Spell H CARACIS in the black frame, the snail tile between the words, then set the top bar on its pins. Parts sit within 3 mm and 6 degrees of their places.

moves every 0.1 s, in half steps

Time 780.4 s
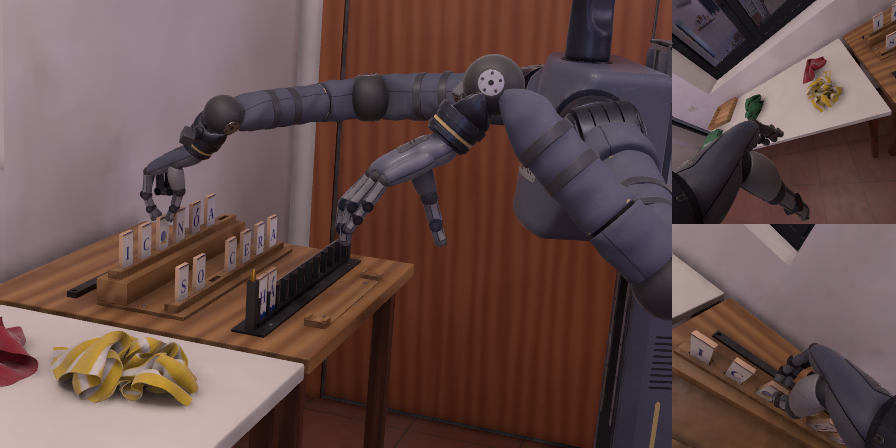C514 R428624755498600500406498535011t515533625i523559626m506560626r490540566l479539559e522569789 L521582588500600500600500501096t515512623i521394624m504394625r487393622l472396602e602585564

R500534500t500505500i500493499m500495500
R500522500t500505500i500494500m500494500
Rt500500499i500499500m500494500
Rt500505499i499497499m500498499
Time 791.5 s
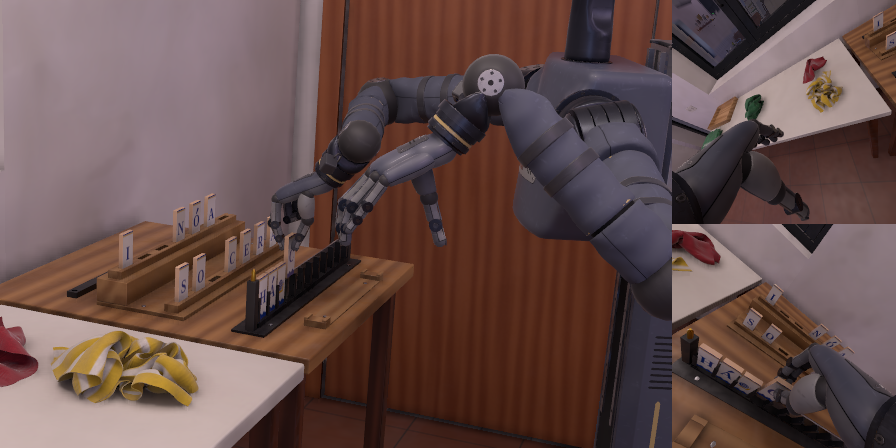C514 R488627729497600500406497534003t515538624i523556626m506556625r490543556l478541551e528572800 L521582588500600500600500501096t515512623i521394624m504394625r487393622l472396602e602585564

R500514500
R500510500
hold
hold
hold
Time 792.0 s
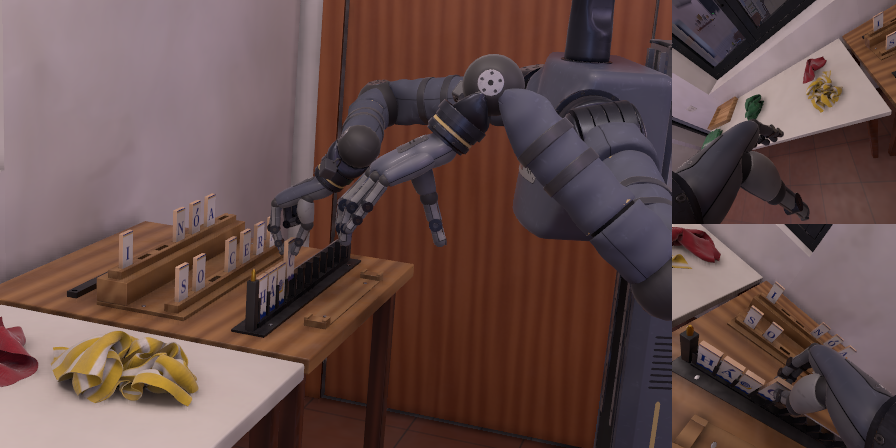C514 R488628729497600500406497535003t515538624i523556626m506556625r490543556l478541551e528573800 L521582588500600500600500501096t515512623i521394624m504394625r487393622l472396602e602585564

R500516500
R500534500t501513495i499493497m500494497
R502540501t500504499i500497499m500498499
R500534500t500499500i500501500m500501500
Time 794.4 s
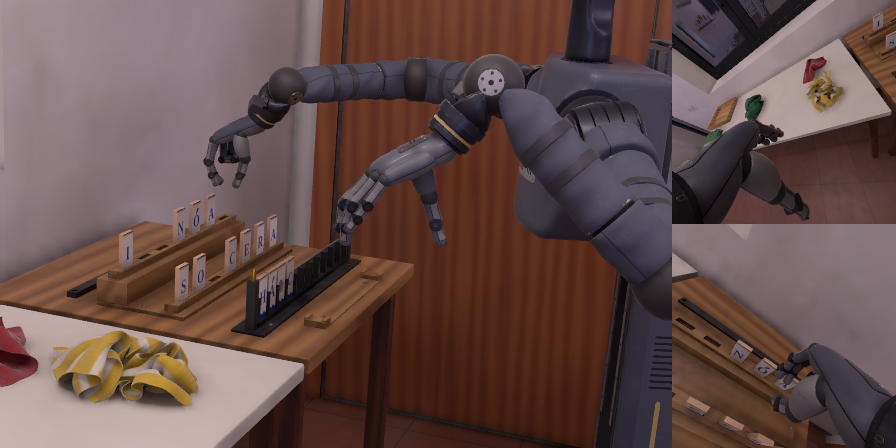C514 R454613789498600500406498535023t514528625i524565626m506565625r490540566l478539559e548563822 L521582588500600500600500501096t515512623i521394624m504394625r487393622l472396602e602585564

R455514579
R465522559500502500500
R481526531
R494524508
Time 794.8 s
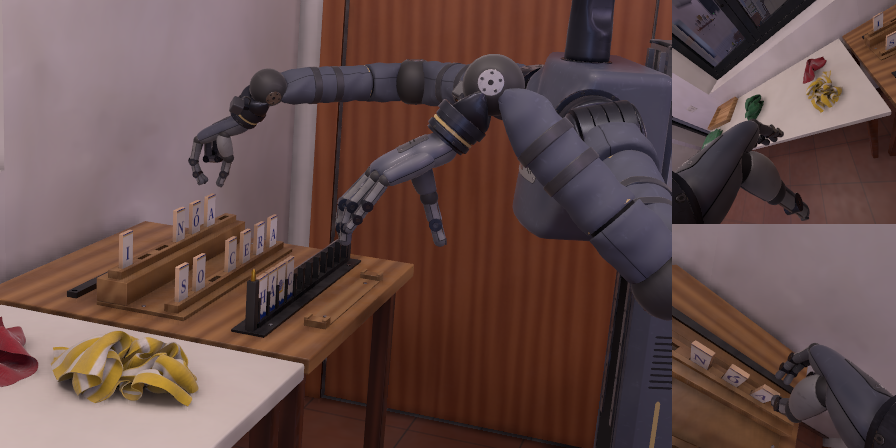C514 R446616801498600500407498536023t514528625i524565626m506565625r490540566l478539559e546564820 L521582588500600500600500501096t515512623i521394624m504394625r487393622l472396602e602585564

R500518500
R500510500
hold
hold
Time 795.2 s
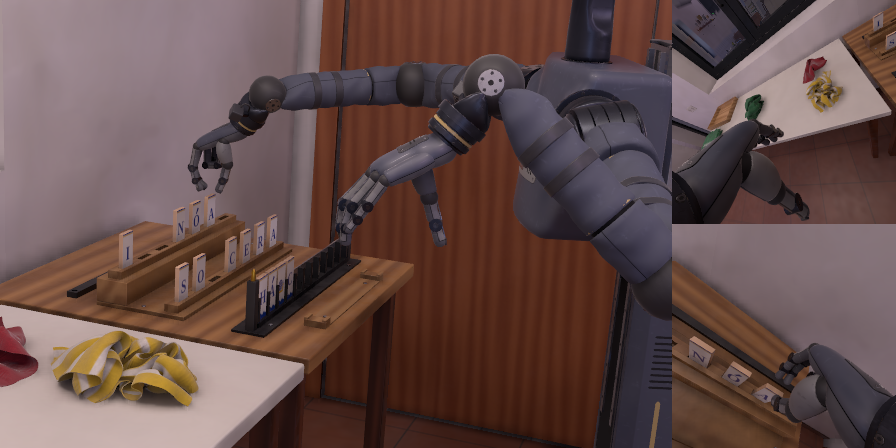C514 R446619802498600501407498536023t514528625i524565626m506565625r490540566l478539559e546565820 L521582588500600500600500501096t515512623i521394624m504394625r487393622l472396602e602585564

hold
R501518498t501506500i500494500m500495500
R503536500502500501500
R502542501t500506500i500494500m500495500
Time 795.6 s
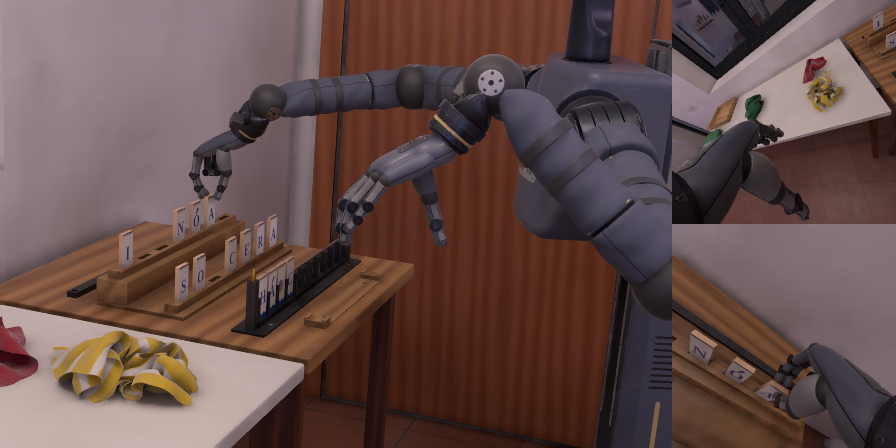C514 R446624802497600501407497536013t515533625i524560626m506561625r490540566l478539559e546566820 L521582588500600500600500501096t515512623i521394624m504394625r487393622l472396602e602585564

R500534500t500505500i500494500m500495500
R500520500t500505500i500494500m500495500
R501508498t500505500i500494500m500495500
Rt500500499i500499500m500497500
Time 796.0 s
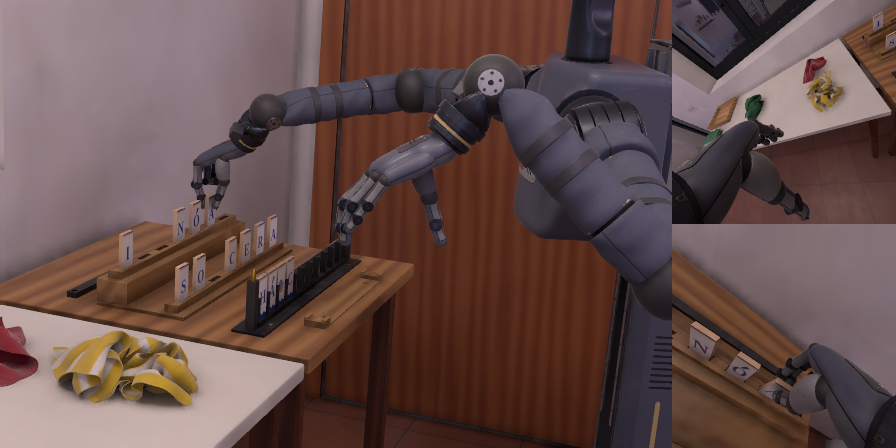C514 R446628802497600501407497536005t515536625i524555627m506556626r490540566l478539559e546568820 L521582588500600500600500501096t515512623i521394624m504394625r487393622l472396602e602585564

R500502500t501508497i499496498m500498498l501500500
Rt502515495i498493497m500495497r500500497l501500498
R498498499t502520493i498491496m499493496
R501480498t502518493r500500497l501500497
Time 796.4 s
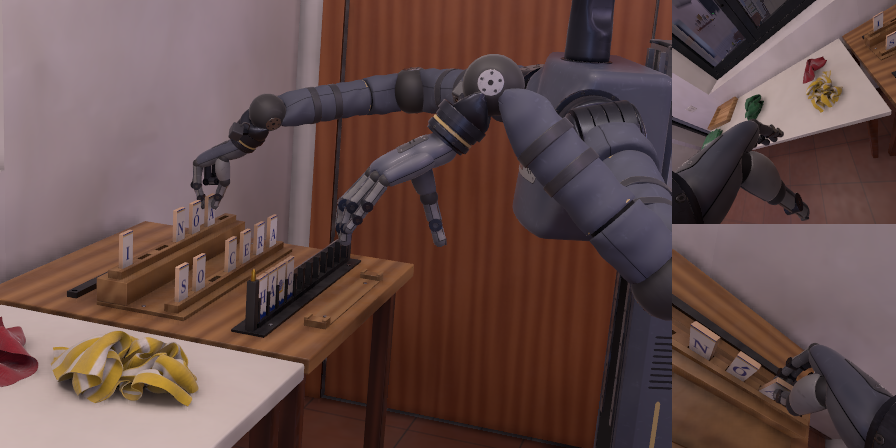C514 R446628802498600501407497536003t515537624i524555626m506556625r490540563l479540557e546568820 L521582588500600500600500501096t515512623i521394624m504394625r487393622l472396602e602585564

R502456497r500500497
R510428487t502517494r500500497l500500498
R522414471r500500497l500500498
R539426449
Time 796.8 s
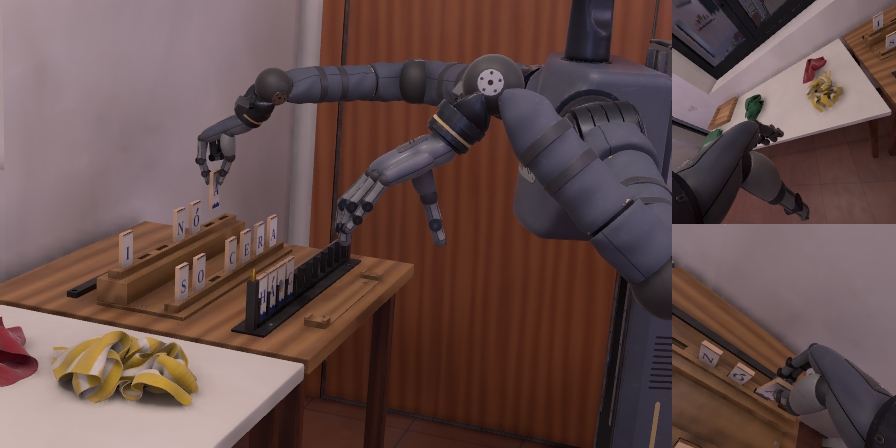C514 R448615799497600501407497536003t515538624i524555625m506556625r490540560l479540555e547564821 L521582588500600500600500501096t515512623i521394624m504394625r487393622l472396602e602585564

R552450429r500501497l500501498
R557472418
R561488413
R564500413i497491497r499501498l500501498e495496496
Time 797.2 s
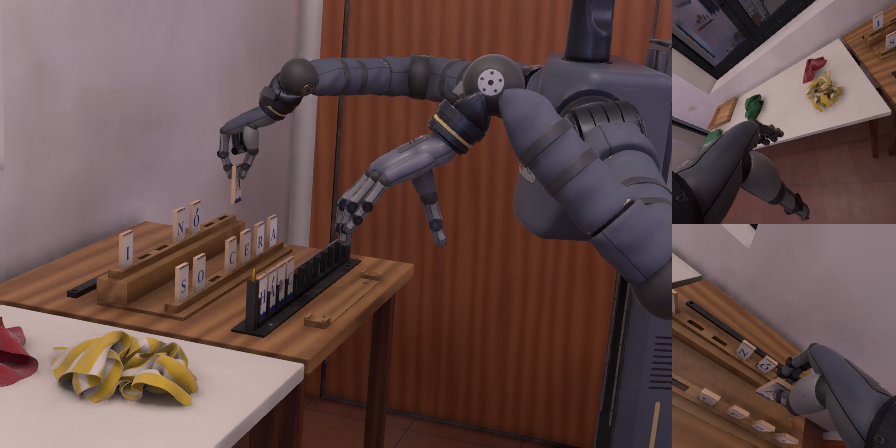C514 R460607782497600502407496536003t515538624i524555625m506556625r491541558l479541553e549562823 L521582588500600500600500501096t515512623i521394624m504394625r487393622l472396602e602585564

R564508413e489498492
R562516412e484502491
R561522413i498490496r500502499
R560524415
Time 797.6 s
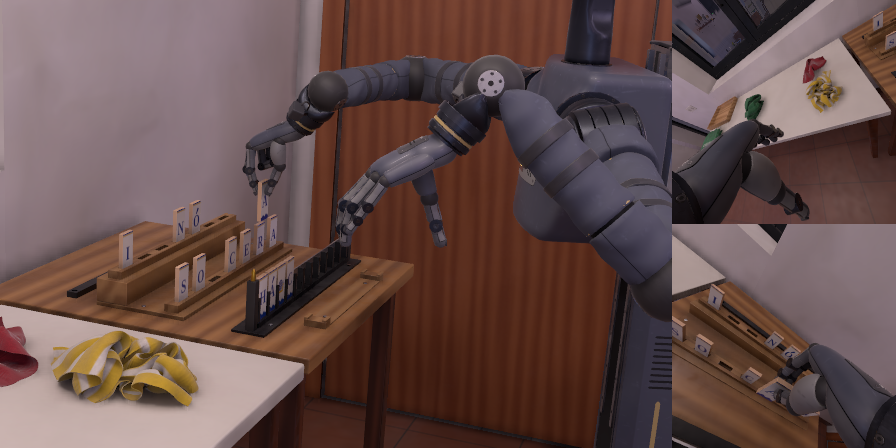C514 R475611761496600501407496536003t515538624i523555626m505556625r490542556l478541551e546562820 L521583588500600500600500501096t515512623i521394624m504394625r487393622l472396602e602585564

R561526416
R563532417
R558534421
R547536432
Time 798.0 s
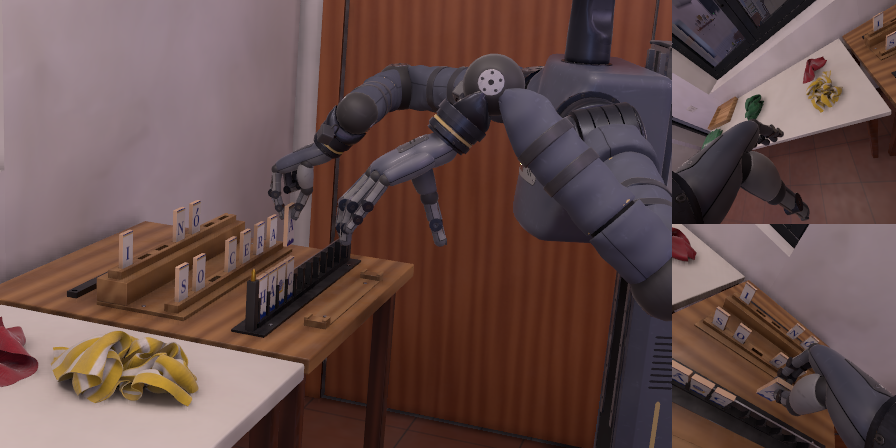C514 R488617744497600501407496536003t514538624i523555626m505556625r490543556l478541551e538566813 L521582588500600500600500501096t515512623i521394624m504394625r487393622l472396602e602585564

R536534449
R521530473
R506524492498500499500
R500518500
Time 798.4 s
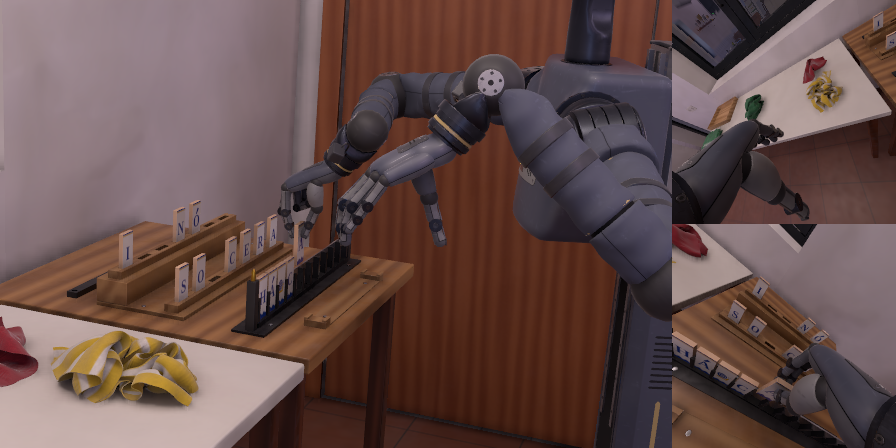C514 R492624738497600501407497536003t514538624i523555626m505556625r490543556l478541551e534570808 L521582588500600500600500501096t515512623i521394624m504394625r487393622l472396602e602585564

R499510502
R499504502
hold
R502500501
hold
R500500500
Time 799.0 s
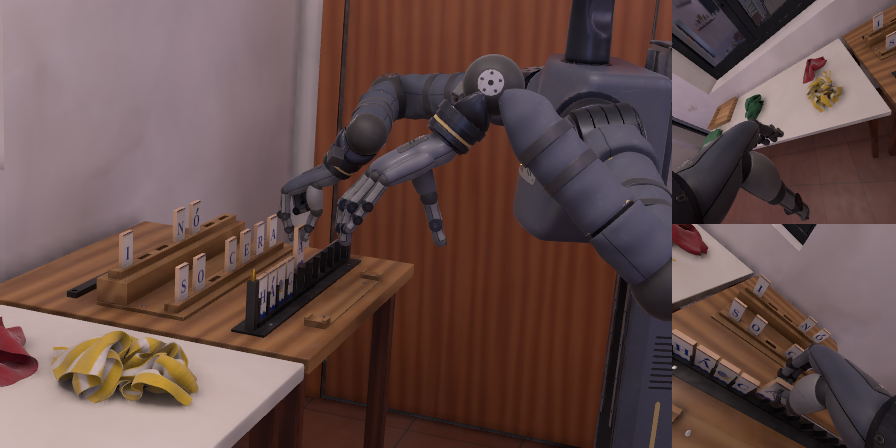C514 R492625739497600501407497536003t514538624i523555626m505556625r490543556l478541551e534571808 L521582588500600500600500501096t515512623i521394624m504394625r487393622l472396602e602585564

R498502499
R498504499499502502500
R498508499
R500510500
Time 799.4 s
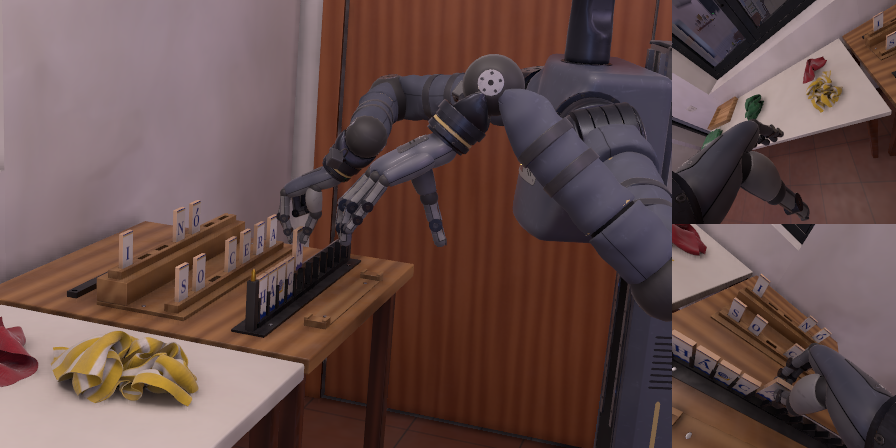C514 R491626738497600500407497537003t514538624i523555626m505556625r490543556l478541551e534571808 L521582588500600500600500501096t515512623i521394624m504394625r487393622l472396602e602585564

R500512500
R500514500
R501510498
hold
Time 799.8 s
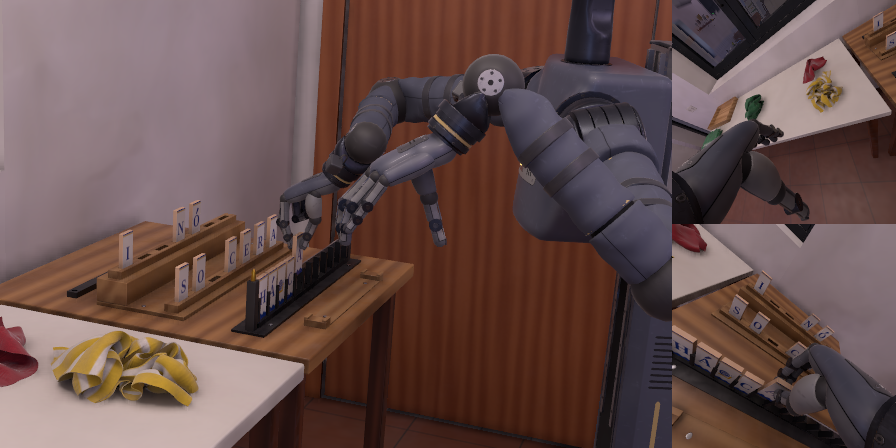C514 R491628738497600500407497537003t514538624i523555626m505556625r490543556l478541551e534573808 L521582588500600500600500501096t515512623i521394624m504394625r487393622l472396602e602585564

hold
hold
R502518501
R500534503t502513495i499493497m500494497
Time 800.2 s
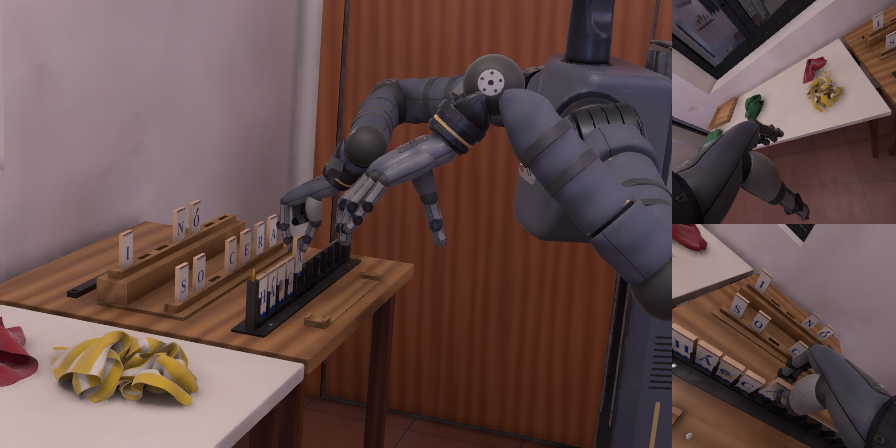C514 R492631738497600500407497537003t514538624i523555626m505556625r490543556l478541551e534573808 L521582588500600500600500501096t515512623i521394624m504394625r487393622l472396602e602585564

R499540502t500504499i500497499m500498499
R500534500t500499500i500501500m500501500
R501522498t500498500i499502500m500502500
R500510500t500497500i500503500m500503500
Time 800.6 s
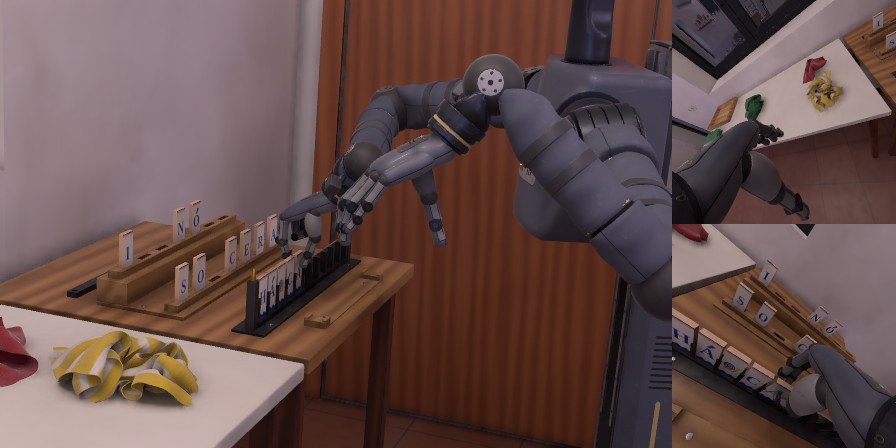C514 R491637738497600500407497537008t514535624i523557626m506558625r490543556l478541551e534577807 L521582588500600500600500501096t515512623i521394624m504394625r487393622l472396602e602585564

Rt500496500i500504500m500504500
R500496500t500493500i500508500m500507500r500498504l500500503
R500478500t501495500l500499503
R499458504r500498507l501498506
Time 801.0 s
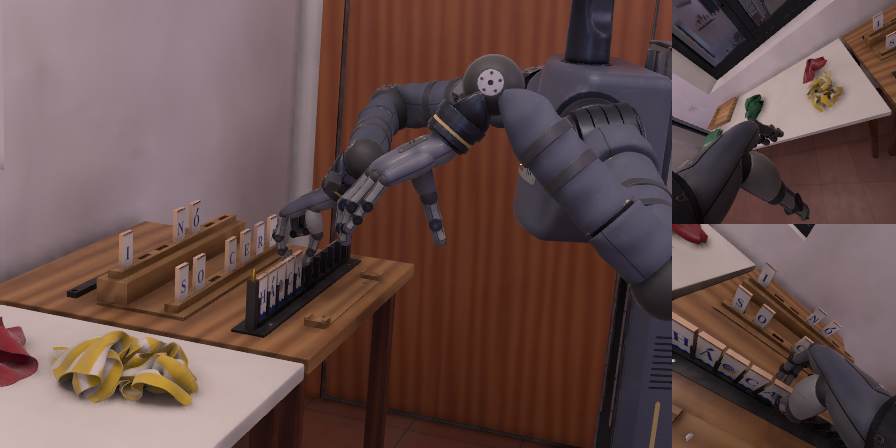C514 R491634738497600500407497537021t515529624i523565626m506565625r490541559l478541554e534576807 L521582588500600500600500501096t515512623i521394624m504394625r487393622l472396602e602585564

R493440522m501501500l500499503
R484432543r500500504l500500503
R476444567r500500502l500500502
R470462585r500500502
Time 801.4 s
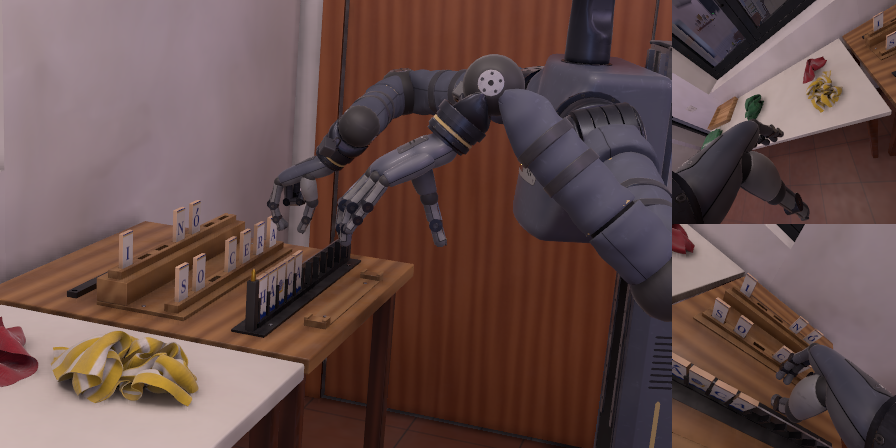C514 R488623747497600500407497537022t515528624i523565626m507565625r490540564l478540558e539569814 L521583588500600500600500501096t515512623i521394624m504394625r487393622l472396602e602585564

R464478596501500498500r500500502
R463488598l501500501
R463498598
R464504601500498500500e553488533
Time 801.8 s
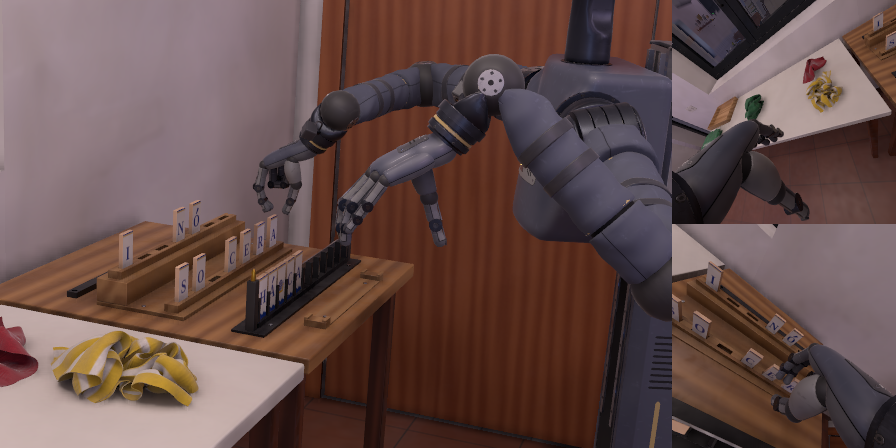C514 R480620770498600501407498537022t515528624i523565626m507565625r490540566l479540559e552565824 L521582588500600500600500501096t515512623i521394624m504394625r487393622l472396602e602585564

R465512599l500499501e548488529
R466518595
R471528581
R477532560
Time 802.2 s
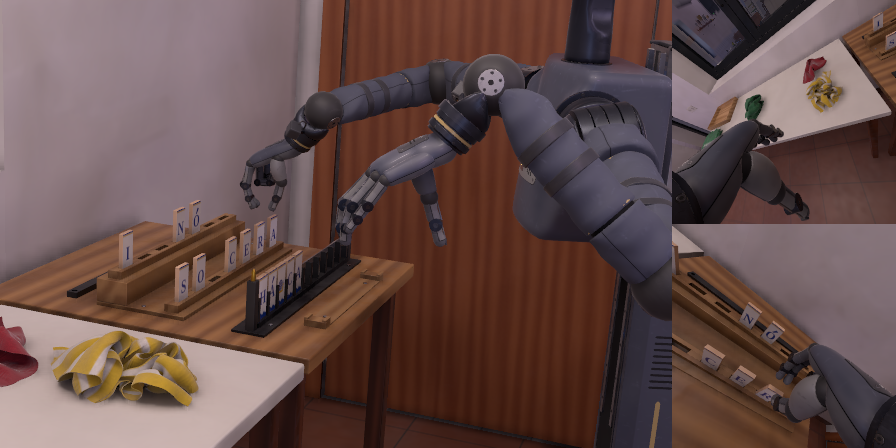C514 R473624789498600500407498536022t515528624i523565626m507565625r490540566l479539560e560564829 L521582588500600500600500501096t515512623i521394624m504394625r487393622l472396602e602585564

R487532533502500501500
R497526510
R501518498
R500510497
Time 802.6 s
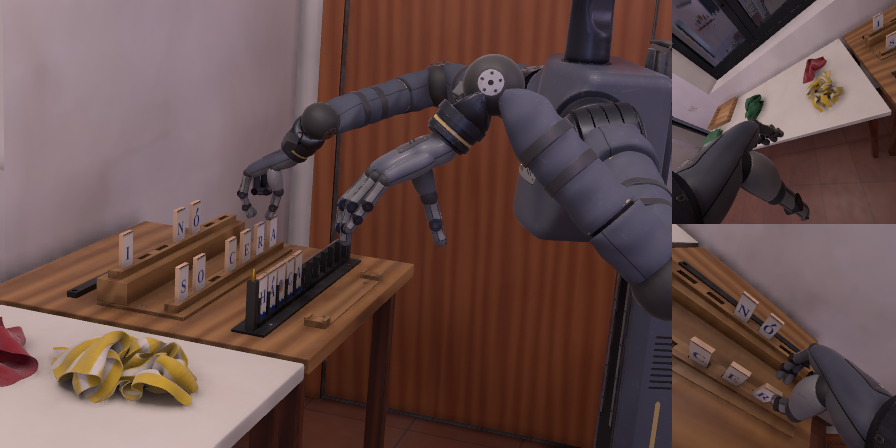C514 R472629792497600501407497536022t515528624i523565626m507565625r490540566l479539560e561566829 L521582588500600500600500501096t515512623i521394624m504394625r487393622l472396602e602585564

R500504500
hold
hold
hold
R500518500t500505500i500494500m500495500
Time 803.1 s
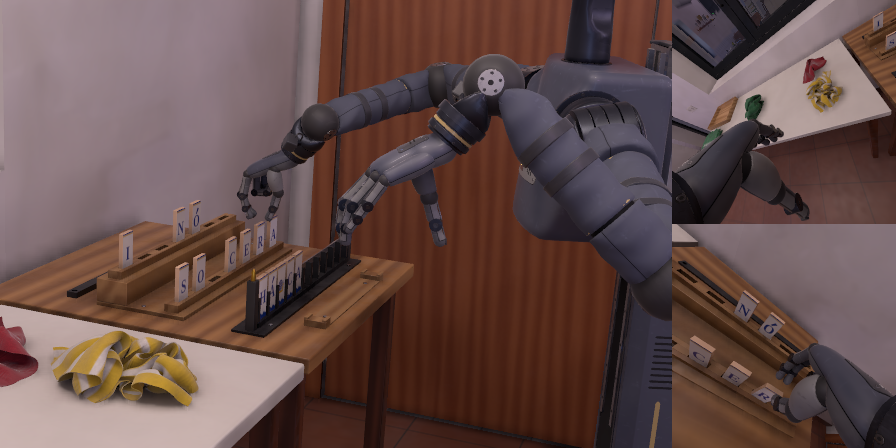C514 R472630792497600501407497536022t515528624i523565626m507565625r490540566l479539560e561566829 L521582588500600500600500501096t515512623i521394624m504394625r487393622l472396602e602585564

R500536500
R500542500t500505500i500494500m500495500
R500536500t500505500i500494500m500495500
R500522500t500505500i500494500m500495500
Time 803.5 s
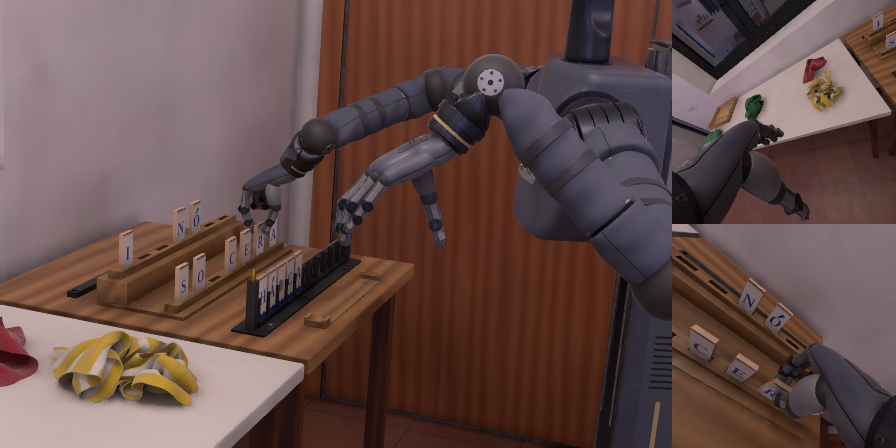C514 R472638792498600501407497536009t515534625i523558626m507559625r490540566l479539560e560568829 L521582588500600500600500501096t515512623i521394624m504394625r487393622l472396602e602585564

R500508500t500505500i500493499m500495500
Rt500500499i500498499m500495500
Rt500507497i499496498m499498498r500500499l500500499
Rt501515495i499494497m499496497r500500497l501500497
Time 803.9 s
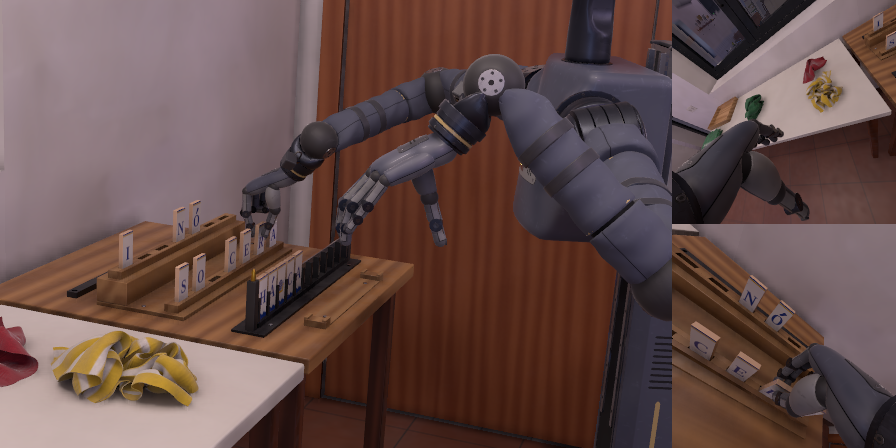C514 R472638792497600501407497536005t515535624i524555625m507555625r490540566l479539560e560569828 L521582588500600500600500501096t515512623i521394624m504394625r487393622l472396602e602585564

R500498500t502520493i498491497m499494496
R500482500r500500497l501501497
R501460498t502517494r500500497l501500497
R506434489r500500497l500500498
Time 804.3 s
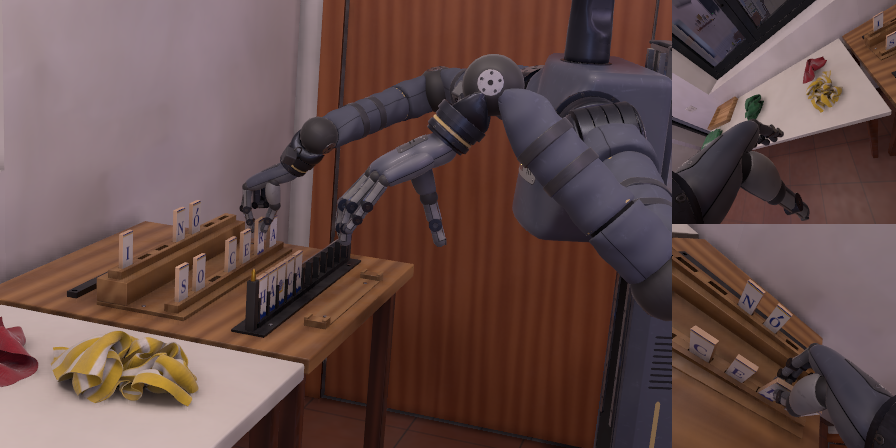C514 R472636792497600501407497536003t515537624i524555626m506556625r490540562l479539556e560568829 L521582588500600500600500501096t515512623i521394624m504394625r487393622l472396602e602585564

R513418477r500500497l500500498
R524422455
R534438435r500501497l500501498
R539456422e480486493
